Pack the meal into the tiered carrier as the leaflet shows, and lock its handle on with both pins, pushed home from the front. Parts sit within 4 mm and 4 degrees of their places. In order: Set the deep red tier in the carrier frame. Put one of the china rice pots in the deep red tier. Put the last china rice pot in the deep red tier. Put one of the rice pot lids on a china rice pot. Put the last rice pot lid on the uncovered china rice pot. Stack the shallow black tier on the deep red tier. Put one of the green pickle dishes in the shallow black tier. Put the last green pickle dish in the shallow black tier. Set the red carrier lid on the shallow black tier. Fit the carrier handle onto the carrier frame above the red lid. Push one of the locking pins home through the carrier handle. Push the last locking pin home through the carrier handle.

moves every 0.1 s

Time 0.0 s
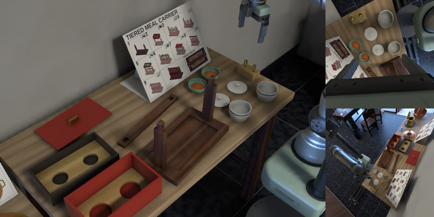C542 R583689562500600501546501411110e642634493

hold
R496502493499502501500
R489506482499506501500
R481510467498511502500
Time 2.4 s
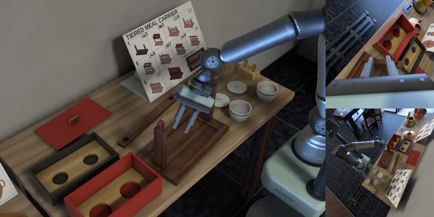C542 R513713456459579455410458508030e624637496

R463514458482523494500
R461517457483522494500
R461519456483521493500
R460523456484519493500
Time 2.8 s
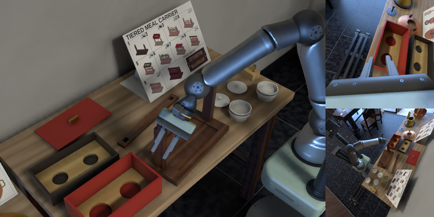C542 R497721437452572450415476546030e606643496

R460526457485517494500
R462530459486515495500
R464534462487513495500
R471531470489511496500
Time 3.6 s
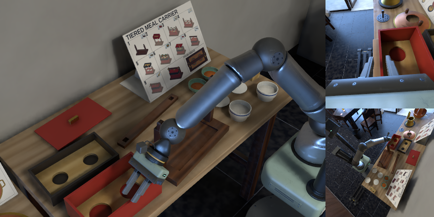C542 R478739415446564446429500570030e579660486

hold
R499501501
R499504500
R498508500
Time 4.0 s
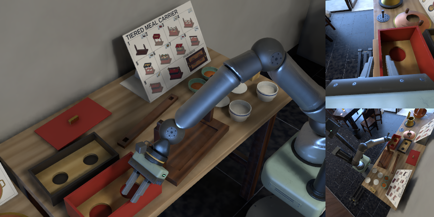C542 R477740415446564445429500570030e578661487

R497512498
R496515497
R496517496
R497516497500501500500
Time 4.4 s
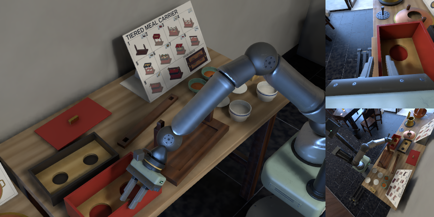C542 R475747413446564445429500570030e575665487

R498512498
R498509498
R498505499
hold
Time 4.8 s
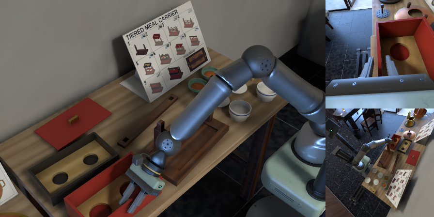C542 R475750413446564446429500571030e572667487

hold
R500500501500500500470
hold
R500500500
hold
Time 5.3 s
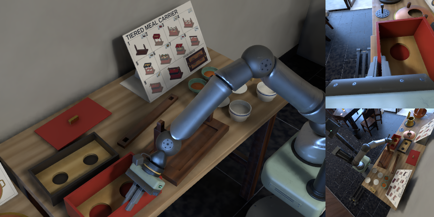C542 R475750413446564446429500571008e572667487

hold
R500500500500500500500
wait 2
R500494500
R501485500
R503468503501499501500
R505453505501498502500
